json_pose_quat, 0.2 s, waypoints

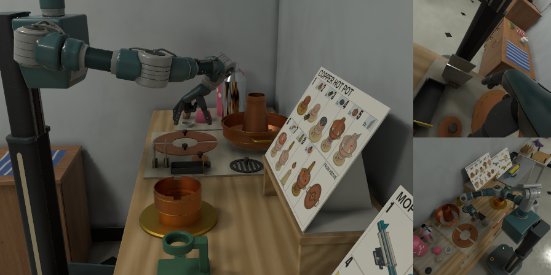R 465 111 158, 1 -7 -100, -100 -2 -1, 96, tips 15 -12 123, 23 106 124, 6 106 125, -10 40 66, -21 39 60. Base. Camera 714 -1317 623, -13 93 -34, 99 13 -1
{"arm": {"position": [0.465, 0.111, 0.158], "rotation": [0.023, 0.714, -0.699, 0.030], "gripper": 0.096, "thumb": [0.015, -0.012, 0.123], "index": [0.023, 0.106, 0.124], "middle": [0.006, 0.106, 0.125], "ring": [-0.010, 0.040, 0.066], "little": [-0.021, 0.039, 0.060]}, "base": [0.000, 0.000, 0.000]}

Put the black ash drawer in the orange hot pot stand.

{"arm": {"position": [0.481, 0.103, 0.163], "rotation": [0.019, 0.735, -0.673, 0.074], "ring": [-0.010, 0.041, 0.067], "little": [-0.021, 0.038, 0.060]}}
